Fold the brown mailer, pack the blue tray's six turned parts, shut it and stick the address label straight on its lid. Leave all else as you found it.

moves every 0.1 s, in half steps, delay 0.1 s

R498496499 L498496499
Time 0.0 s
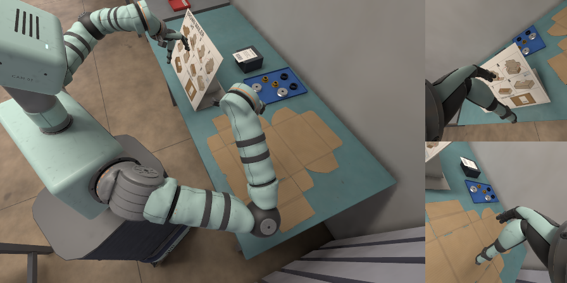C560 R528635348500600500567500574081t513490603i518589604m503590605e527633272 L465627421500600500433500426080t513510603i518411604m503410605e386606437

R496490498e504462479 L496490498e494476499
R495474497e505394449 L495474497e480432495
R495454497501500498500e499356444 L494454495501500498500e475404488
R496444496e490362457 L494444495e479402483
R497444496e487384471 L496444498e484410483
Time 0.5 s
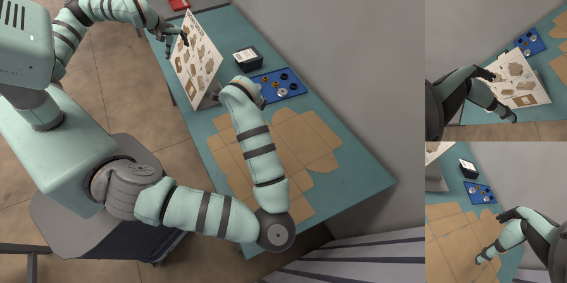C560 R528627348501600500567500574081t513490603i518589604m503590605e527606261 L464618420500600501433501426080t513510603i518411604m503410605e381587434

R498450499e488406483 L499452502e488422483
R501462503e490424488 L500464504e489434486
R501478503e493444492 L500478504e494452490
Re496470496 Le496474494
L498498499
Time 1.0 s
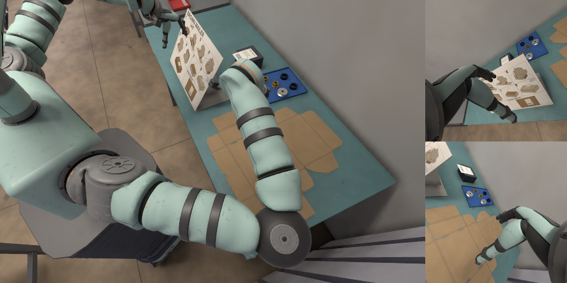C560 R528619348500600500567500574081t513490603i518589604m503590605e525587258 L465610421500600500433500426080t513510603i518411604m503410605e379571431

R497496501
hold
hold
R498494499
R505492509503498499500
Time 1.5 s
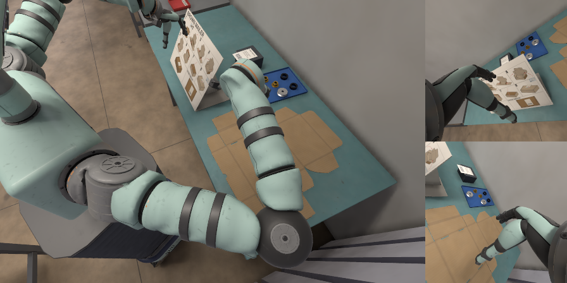C560 R528619349500600500567500574081t513490603i518589604m503590605e525587258 L465611421500600500433500426080t513510603i518411604m503410605e379571431

R517488529506496496500
R534482553511494492500e513536542
R551480572517494488500e513554560
R567484586520494487500e510570574
R577496592518496487500e502582590
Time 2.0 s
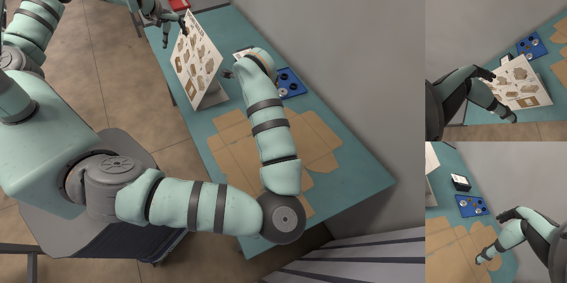C560 R542615367507599513562485577081t513490603i518589604m503590605e527598271 L465611421500600500433500426080t513510603i518411604m503410605e379571431

R580520591512500488500e491592600
R578550586507504490500e476596607
R567588576498506495500e460600608
R546624565487504498500e444594604
R516650553479500503500e432584598
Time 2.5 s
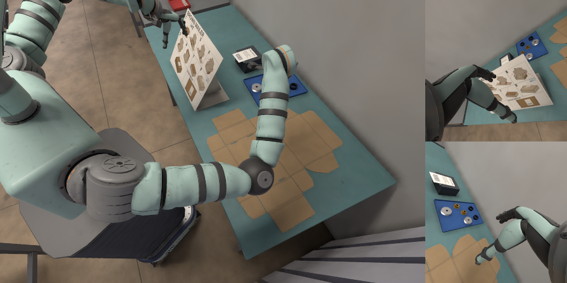C560 R560634387510599512563485576081t513490603i518589604m503590605e520622299 L465610421500600500433500426080t513510603i518411604m503410605e379571431

R486666542472496506500e426574586
R460662531470492507500e428560574
R444644519471490508500e433546558
R444612510477488506500e445532544
R455576505484490505500e461518530
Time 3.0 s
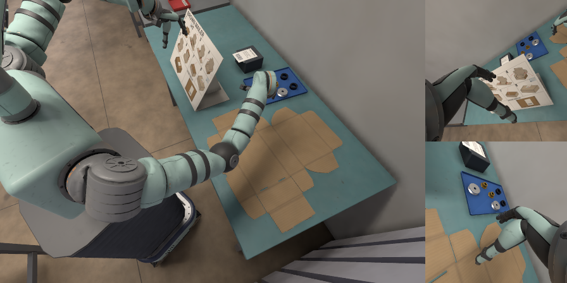C560 R550674394502599487557510582081t513490603i518589604m503590605e502637317 L465610421500600500433500426080t513510603i518411604m503410605e379571431

R473536500492496503500
R489508499
R497498496498500499500
R499496497
hold
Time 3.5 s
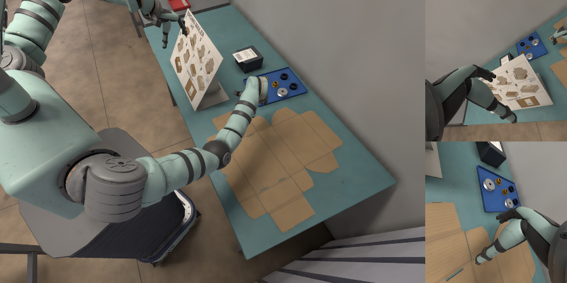C560 R547679395501598482555514582081t513490603i518589604m503590605e499638318 L465610421500600500433500426080t513510603i518411604m503410605e379571431

B500499497
B499494486
B497487471
B495480457
B493474445
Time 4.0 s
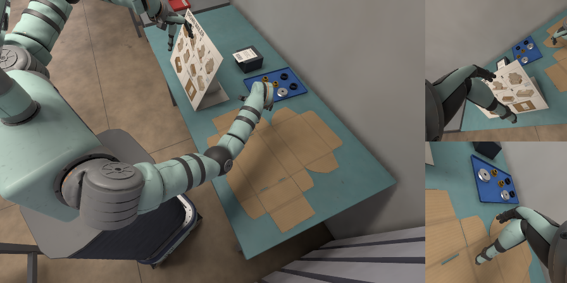C560 R556679379500598482561514578081t513490603i518589604m503590605e503638306 L476611412501600500427500431080t513510603i518411604m503410605e392571427

B492470436
B492469432
B491469432
B492471436
B493475443
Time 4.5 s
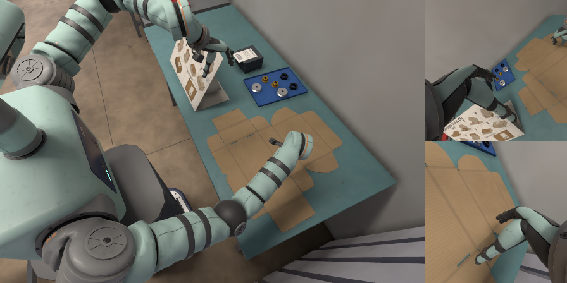C560 R577679322495598483579514560081t513490603i518589604m503590605e507638266 L507610373500600500413500451080t513510603i518411604m503410605e429571411

R496496501 B495480455
B497486470
B498493486
hold
hold
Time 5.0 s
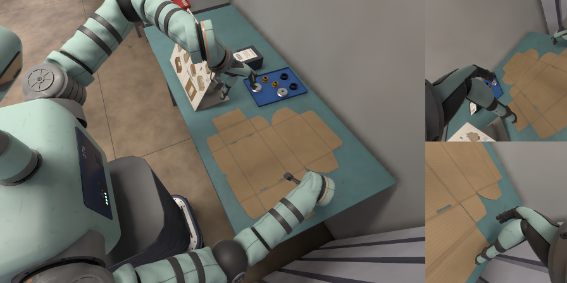C560 R581679299494598484584514552081t513490603i518589604m503590605e505638250 L517610357500600500408500460080t513510603i518411604m503410605e442571402

hold
hold
L500496494
hold
hold
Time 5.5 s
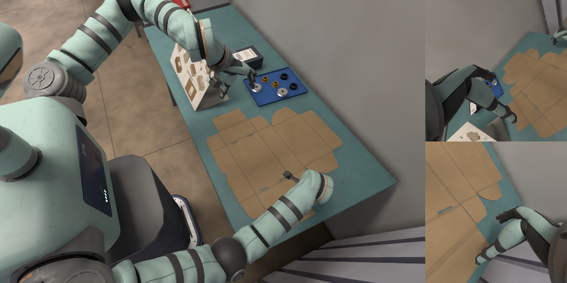C560 R581679299494598484584514552081t513490603i518589604m503590605e505638250 L517610357500600500408500460080t513510603i518411604m503410605e442571402

hold
E501501
E514513
E541536
E568560
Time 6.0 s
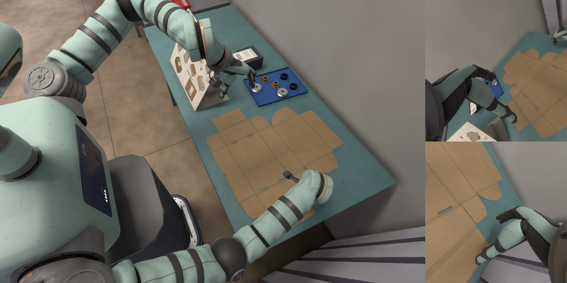C560 R581679300494598483584514552081t513490603i518589604m503590605e505638250 L516610358500600500408500460080t513510603i518411604m503410605e442571402

E580572
E569562
hold
hold
hold
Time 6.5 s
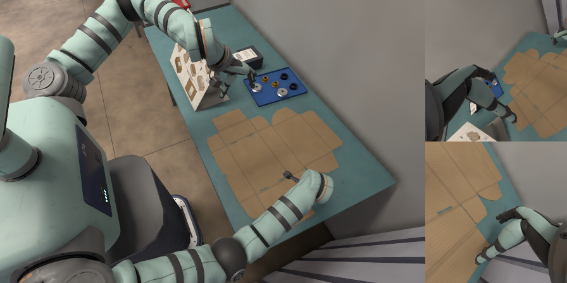C560 R581679300494598483584514552081t513490603i518589604m503590605e505638250 L516610358500600500408500460080t513510603i518411604m503410605e442571402

hold
hold
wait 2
L501496498
L512498497501504498500
L538500499501510492500e522540494
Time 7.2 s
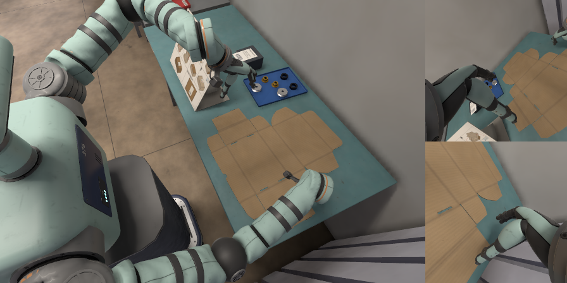C560 R581679300494598483584514552081t513490603i518589604m503590605e505638250 L518610358501600500408501461080t513510603i518411604m503410605e443571402

L566504503501516487500e534576493
L589518517501518483500e541604485
L599542543503514484500e536632478
L591576577503506488500e526654470
L566624609505498498500e506666461
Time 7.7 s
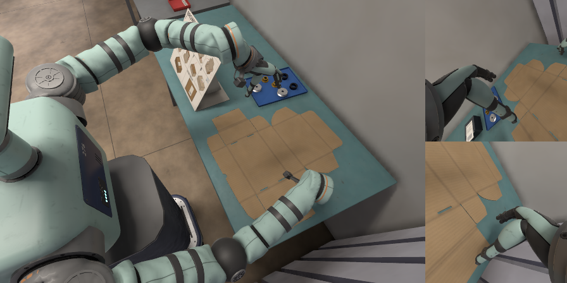C560 R581679300494598484584514552081t513490603i518589604m503590605e505638250 L542620367511599500404511473080t513510603i518411604m503410605e452600397

L527676628507490509500e488666451
L484710626507486523500e473652447
L446720605506488531500e465630445
L429696574504492530500e464600452
L436638542503496523500e472562464
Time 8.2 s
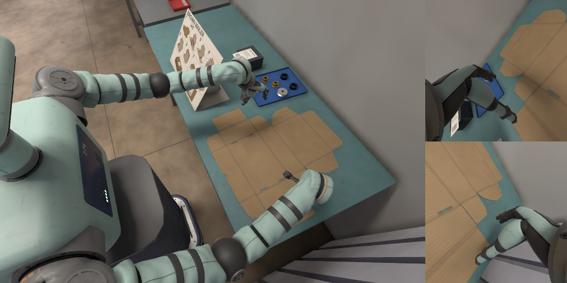C560 R581679300494598483584514552081t513490603i518589604m503590605e505638250 L534676397487599503407489465080t513510603i518411604m503410605e446637384

L460572517503498514500e487532479
L483522504
L496502500
hold
hold
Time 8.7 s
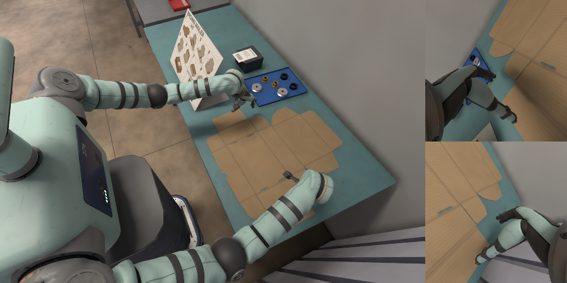C560 R581679300494598483584514552081t513490603i518589604m503590605e506638250 L531682399483598504408486464080t513510603i518411604m503410605e443641382

hold
hold
L497494497
L495492496
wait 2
R494528498 L497524497
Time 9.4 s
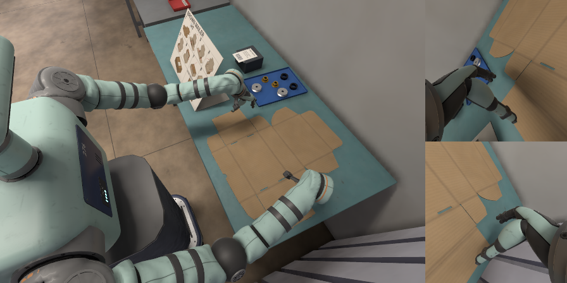C560 R581679300494598483584514552081t513490603i518589604m503590605e506638250 L531681398483599504408486464080t513510603i518411604m503410605e443642382

R493560497 L497552497
R492570494 L496562494
R492566494501502498500 L496558494503500499500
R493546497 L495540496
R494522499 L497520497
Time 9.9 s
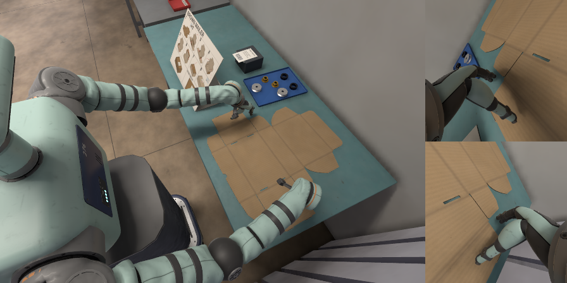C560 R579696299494598483585514551081t513490603i518589604m503590605e503641251 L530696398483598505408486464080t513510603i518411604m503410605e443644379

R496512500 L497512497
R496510500 L497510497
R496510498 L496510498
hold
hold
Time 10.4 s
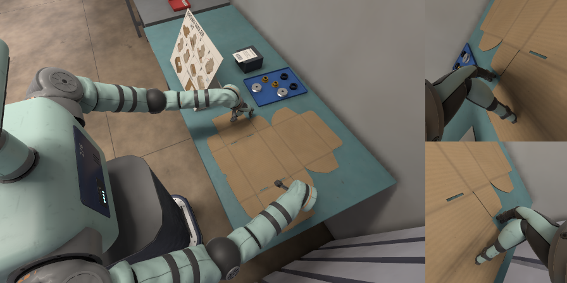C560 R579698299496599484585512552081t513490603i518589604m502590604e503641251 L530698397485599506408488464080t513510603i518411604m503410604e443644378

R492502499m502499501 L494502493
R483496499 L490498487m502501501
R482496501 L491496485m502502502
R485496500 L491496485m503503502
R487496499m502497501 L491498490m502504502
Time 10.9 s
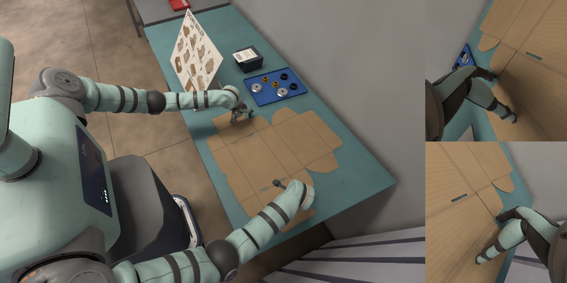C560 R577697299495599484585513551081t513490603i518589604m504591605e501644249 L529697395484599506408487464080t513510603i518411604m503408605e441646378

hold
Rm501498501 Lm501504501
Rm500498501 Lm501504500
B499500500
Rm499498501 Lm500504500 B491500499
B478501497
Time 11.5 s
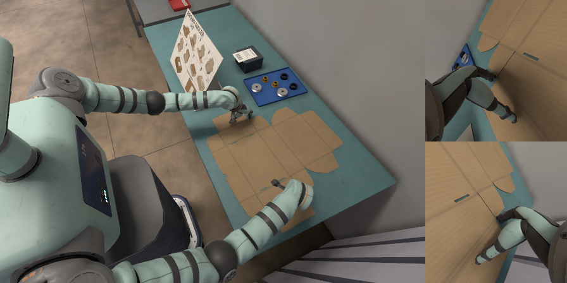C560 R576697299495599484585513551081t513490603i517589604m504590606e499644248 L529697394484599506408487464080t513510603i518411604m504410605e439646377

Lm500505501 B471501497
R486498492 Lm501507502 B476501498
Rm500495501 B488501499
Rm500500499 Lm500499500
Rm500502499 Lm499497499
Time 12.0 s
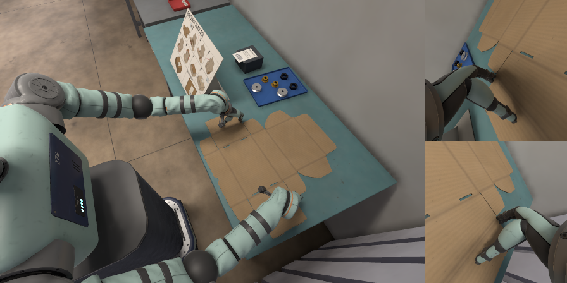C560 R564696293495599484585512551081t513490603i518589604m504587606e491644245 L518696389485599506407488464080t513510603i518411604m504414606e431646374

Lm499495499
Rm500507500 Lm500492500
Rm500510499 Lm500489500
Rm500510499 Lm500489500
Rm500509499 Lm500489499
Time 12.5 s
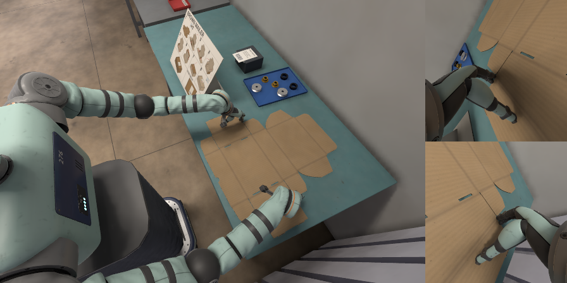C560 R566697294495599484585513551081t513490603i518589604m503588605e491644245 L519696389484599506407488465080t513511603i518411604m503413605e431646374

Rm500508499
Lm500492499
R504500502500500500500 L504500502500500500500
R517502505499500502500m500505500 L513502510497500501500
R524504506m500502500 L520504515497500503500m500498499
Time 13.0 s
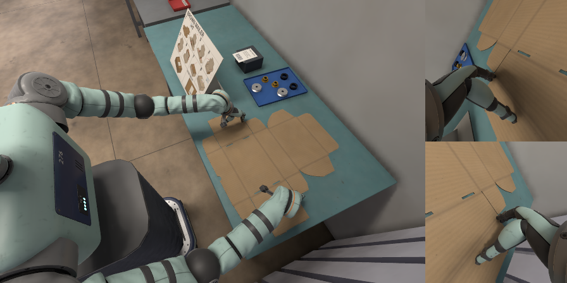C560 R568697295495599484585513551081t513489603i518589604m503595604e492642246 L521697390485599506407488464080t513511603i518411604m503405605e433645374

R510502502m500497501 L510502507m500502500
R491502496499500502500m500495501 L493502495m500505501
R478502491m500495501 L481502488m500505501
R466502483499502502500 L470502483m500506501
R453502478m501495501 L458502480498502504500
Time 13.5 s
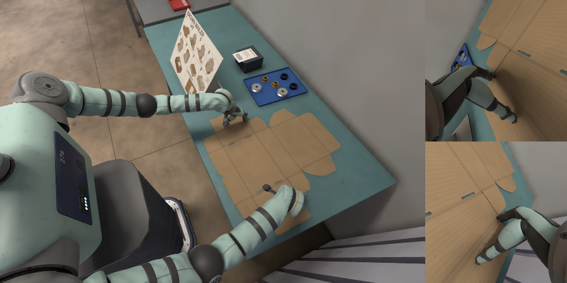C560 R567697295494599484585513551081t513489603i517590604m503593605e490645244 L521697390485599505407488464080t513511603i517410604m503406604e431647374

R445502472m501494501 L451500477m501506501
R441502470498502504500m501494501 L447500475499502502500m501506501
R439502470m501494501 L446502475499502502500i501500500
R435502468499502502500i501499500 L445502472
R434502466499504502500 L443502471498502504500m501505501
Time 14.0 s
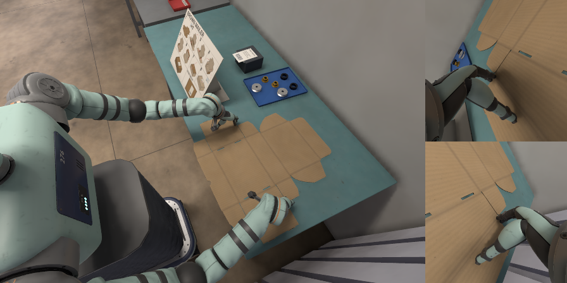C560 R552697288495599485586512550081t513489603i518589604m503590605e477657234 L508697384485599506407488466080t513511603i518411604m503410605e418655374

R435502468 L442502473498504504500
R439502470498502504500 L444502474
R443502471 L447502475m501504502
R446502473498502504500i500501500 L453502478498502504500
R454502476m500497501 L458502480
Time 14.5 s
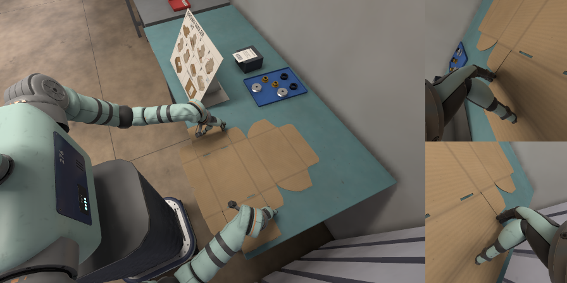C560 R536697280494599485587512548081t513489603i518589604m504590605e464665226 L494697377485599506406487468080t513511603i518411604m504411605e405661372

R463502480497502503500 L466502483m501503501
R477502488 L481502490
Ri500499500 Le495498507
L496502498
L496502498499502502500m500502500
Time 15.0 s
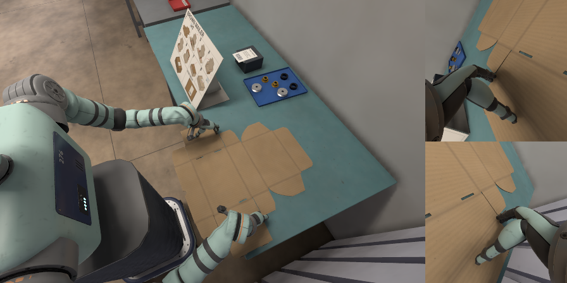C560 R531697277494599484587513547081t513489603i518590604m503590605e460666225 L489697374484599506406487469080t513511603i518411604m504411606e401662372

hold
Li499500500
R497498497t500503501i500491503m500498501 L497498501t500497501i500506501m501501500
R502482494t500509501i500486502m500499500 L498482504t500491501i500512501m501500500
R503470497501498503500t500511501i500485501e514494502 L496466498500502500500t500489501i500515501
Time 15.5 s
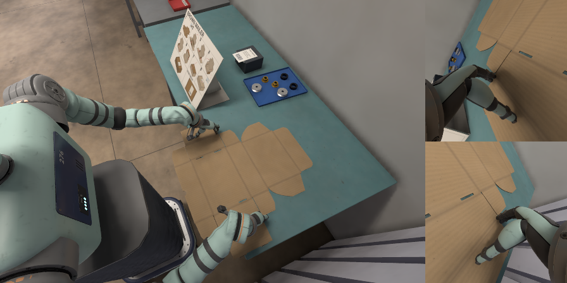C560 R531695277493599484587514547077t513495605i518579606m503589605e460666225 L489695374484599506406487470077t513505604i518419605m504411605e401662372

R495474513502484501500t500512501 L482466466499508487500t500488500i500512500m500499500
R486488529503472499500t500504501i500502500m500497500 L464478430499516476500t500489500i500505500
R481496535503468497500t500514500i500495500m500490500 L454484413499520471500t500495500i500504500
R481498535505466498500t500503499i500499500m500494500 L453484411497520471500i500501500m500501500
R481500535505464498500t500500499m500492500 L455486411495520470500t500491500i500507500m500505501
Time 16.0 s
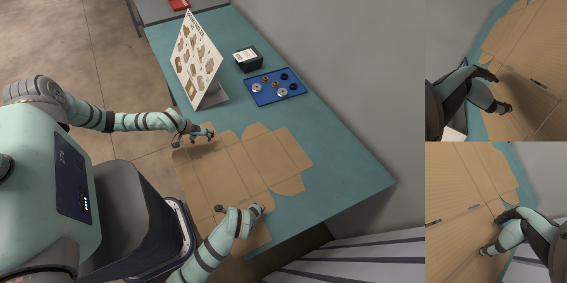C560 R528693284498599486574511567056t513508605i518572606m503582605e463665224 L481690357505600506402506483063t513495605i518428605m504411605e386665369

R482502538505464498500t500497499m500495500 L455488411495522470500t500497500i500501500m500503500
R482502536505466498500m500495500 L455488411497522471500m500507500
R482500536505466498500m500495500 L455488411498522469500i500498500m500511500
R482498538505464498500t500507500i500495500m500498500 L453488411496522468500m499511500
R481500535505464498500t499500500i499500500m500497500 L454492415497520471500m499511500
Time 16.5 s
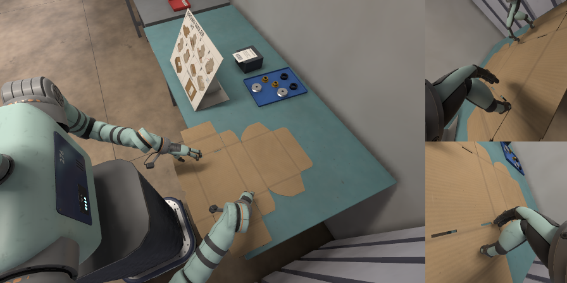C560 R524694295505599490547507588056t513506604i518573605m503575605e467663223 L470687334534594500406534502053t513491605i518429605m504423606e366665362

R481500535505466498500t500499500i500501500 L458508426498516475500t500489499i500507500m499500500
R482500536505466498500 L464528441497514481500t500501500i500500499m500502500
R482500536505464498500i500501500 L475552466498508488500t500498500i500502500m500502500
R482500536505464498500 L491564490t500506500i500496500m500504500e489500489
R482500536505466498500 L518546508498502499500e521506507
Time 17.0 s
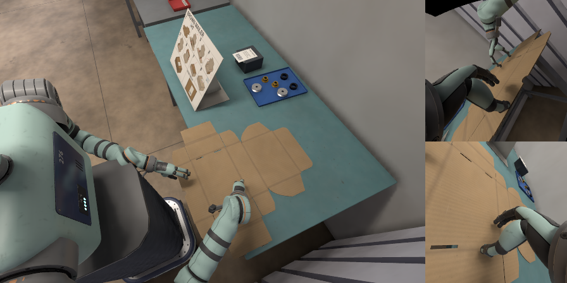C560 R519695305509600497516502599056t513505604i518574605m503574605e471661225 L464697321547588495412547510047t513489604i518431605m503428606e355663355

R482500536504466500500 L537522516i500498500e539510516
R486504533504470500500 L526506511
R486510527504476500500
R490516513503486499500
R495522502
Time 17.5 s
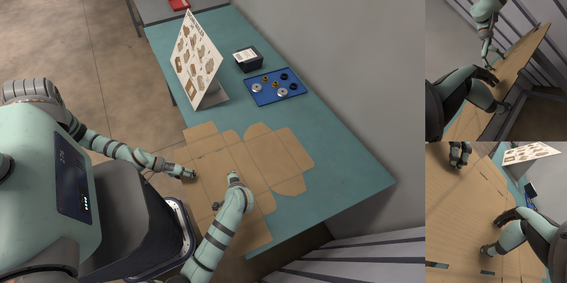C560 R516698313510599503491498600056t513505604i517573605m503574605e474659230 L469700323547588494412547510050t513492604i518429605m503429606e361664357

R498516499
L500498500
hold
Rt501501501i501501500
Ri502501500
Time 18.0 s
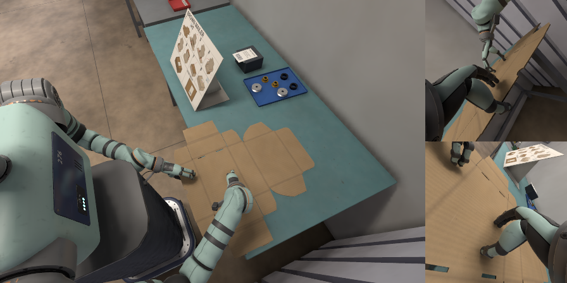C560 R515698313511599503491498600057t512504604i517573605m503574605e475659230 L468700323547588494412547510050t513492604i518429605m503429606e361664357

R500514496t501502501
L502500501
L504500502
Rt502502500i501501500
hold
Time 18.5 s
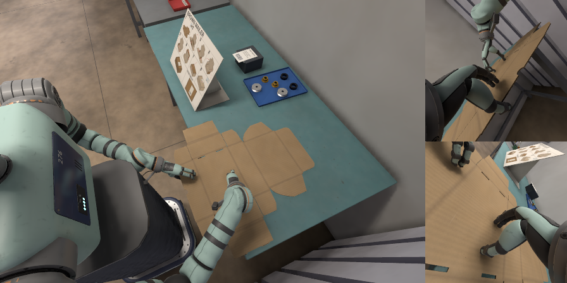C560 R516698313511599502491499600057t512504604i518573605m503574605e475659230 L469700323547588494412547510050t513492604i518429605m503429606e361664358

hold
L502496501
Rt502502501 L510480507500502500500
L517462512
Rt502502501 L519450512502502501500t499498500
Ri501500501 L521446511501502503500
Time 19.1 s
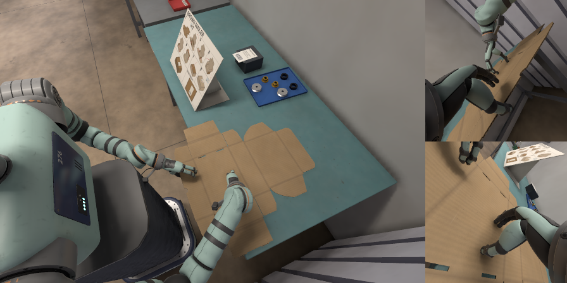C560 R515698313511599502491499600056t511505605i518574605m503574605e475659230 L471694325547588494412547511054t514496604i518429605m503429606e364664362

L528446510500500504500t498494500
Rt503502500 L537448511501500507500t498493500
Rt503501500 L544456514502500510500t497492500
Rt502505500i500496500m500498500 L550466519502500512500t498492501
Rt502510500i500492500m500496500 L554478521502500510500t498491501
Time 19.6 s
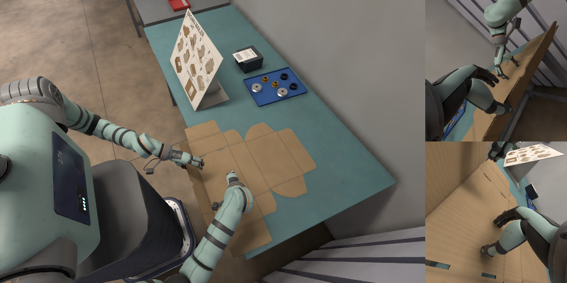C560 R516698313511599502491499600056t512506604i518575606m503574605e475659230 L480683329540591495409540512054t513496604i518429605m503429606e378664369

Rt502511500 L559488521501500509500
Rt502509500m500498500 L559502521501500509500t498490500e568490525
Rt502506500i500495500m500501500 L556512522502500510500t499490500e560488521
Rt502504500i500497500 L550522519501500509500
Rt502502500m500502500 L543526516501500507500t500493499
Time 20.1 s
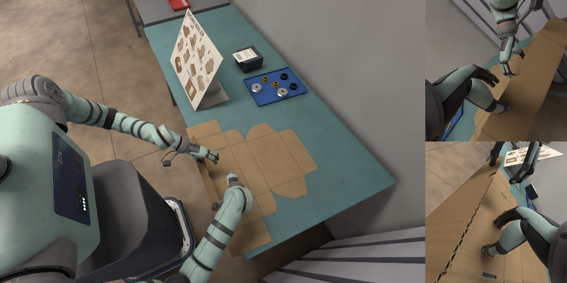C560 R515698313511599502491499600053t511507604i517573606m503571605e475659230 L494684334532595495406532512049t511491605i518429605m503429606e394662374

Rt502502500i500498500 L532524511
Rt502501500 L517514505t500494499
Ri501499500m500501500 L489492495500500496500
Rt503500501 L462474486499500491500t500492500
L444470478498500488500
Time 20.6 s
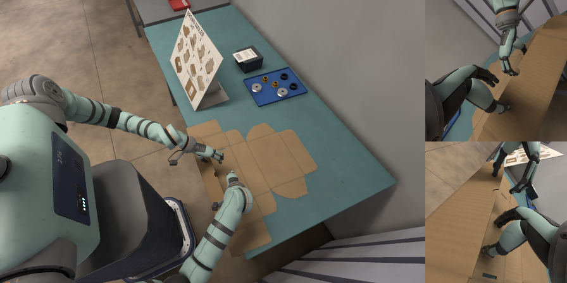C560 R516698313511599502491498600054t511506604i517573605m503573605e475659230 L492683334534594496407534512046t512488604i518429605m503429606e393662373

L434476472498500488500
Rt502500500 L430480470498500488500t500499500
L436484473498500488500
L460490483t500504500
Lt500505500
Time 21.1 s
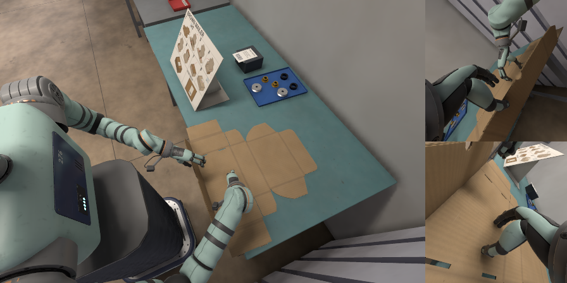C560 R516698313511599502491499600054t511506604i517573605m503573605e475659230 L478679328541591495410542512045t512487604i518429605m503429606e376664368

Lt500505500
hold
hold
R506494501500506500500i501500500m500501500 L499482506500506500500t501506500i500496500m500496500
R515478506501514503500t502499501i500501500m500502500 L506466511500510500500t501511500i500490500m500490500
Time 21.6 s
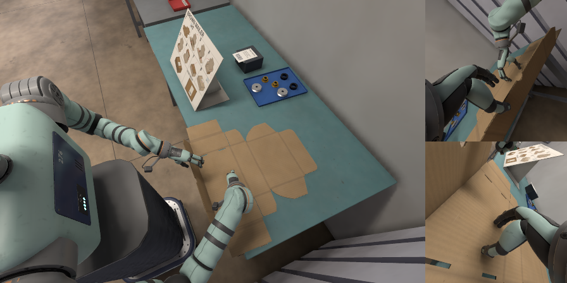C560 R517697314510599502494499600055t512506604i518573605m503573605e475659230 L478677329541591493410542514053t513494604i518427605m503427606e376664370

R520472504502520510500t501497500i500502500 L541468500499504506500t501515500i500485500m500485500e566496517
R522480494504524517500m500502500 L578480481502494512500t500515499i500485499m500485500e607512478
R523488488507526520500t500498500i500502500 L596486469503490514500
R523492486506526522500 L592492467503490514500
R523492486506524522500 L560514476502492510500
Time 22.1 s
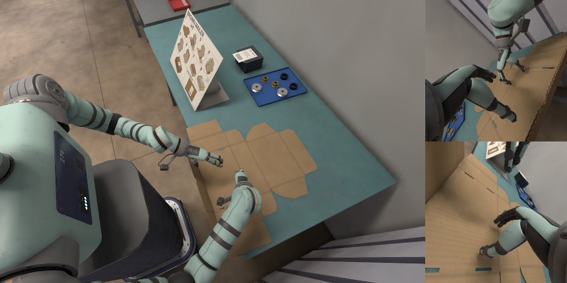C560 R522694313495600505515496599060t513503604i518575605m503575605e477658231 L497674325532595496406532510080t513510603i518411604m503411606e402665365

R523492488506526522500 L524540489
R520492489506526522500 L503556497501500503500
R519492491506524522500 L497562501
R522492490506526522500 L497560501499500502500
R523494488506526522500e504498506 L500552500
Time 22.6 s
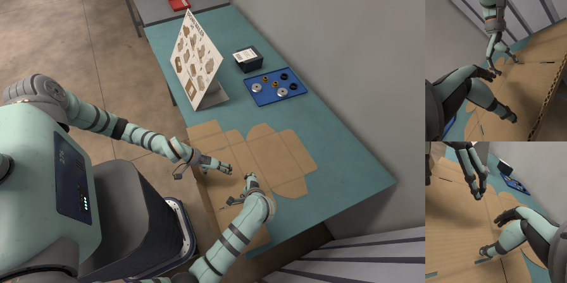C560 R528692310476596514539496592060t513503604i518576605m503575605e479656231 L501689323528596497405528509080t513510603i518411604m503411606e402665362

R523494486506526522500e504498506 L500534500501500503500
R523494488506526522500 L498518499
R521494487504526521500 L496506498500500500500
R521494487504524521500 L496502498
R521492487506524522500 L497506501499500497500
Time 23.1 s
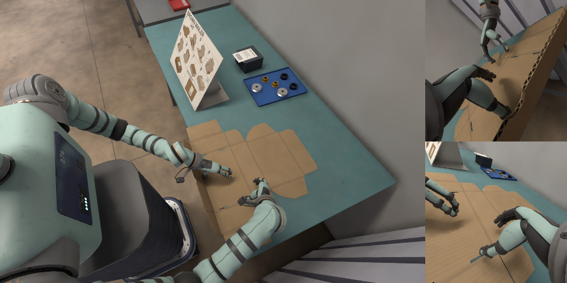C560 R535691306459587528562504578060t513503604i518576605m503575605e480655231 L501695323528596497404528509080t513510603i518411604m503411606e402666362

R523494488506526522500 L497512501
R523494488506526522500 L497512501501500498500
R521494487505526524500 L497512501
R521494487505526524500 L499510502
R522496490504526521500
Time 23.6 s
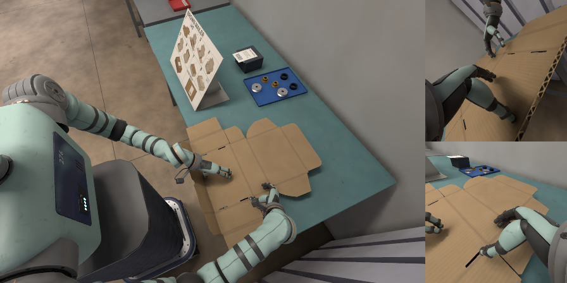C560 R540689304450576542576515563060t513503604i518576605m504575605e483654231 L501696323528596497404528509080t512510603i518411604m503411606e401666361

R522496490504526521500m500501500
R520494489506526522500 Lt502501500
R520494489506524522500
R520494489506524522500
R520494489506526522500
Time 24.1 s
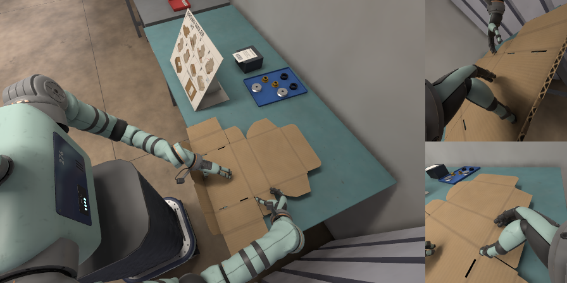C560 R547688301448561560585531543060t513503604i518576605m504575605e484652231 L501696323527596497404527509080t512511603i518411604m503411606e402666361

R520494489503526523500
R520496489503526523500m499501500
R520496489506526522500
R518494488506526522500 Lt502500500
R518492488506526522500
